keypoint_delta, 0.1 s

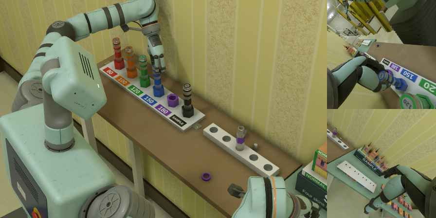R 207 908 633, 0 100 0, 82 0 57, 81, tips 13 -10 103, 18 89 104, 3 90 105. L -77 1114 1419, 0 100 -1, -42 1 91, 21, tips 13 -22 104, 21 -56 105, 5 -55 105. Base. Camera 1237, -3 67 74, 100 5 0

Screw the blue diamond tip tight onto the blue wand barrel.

R500500500 L500499500506501487495501512t500499500 B500500500
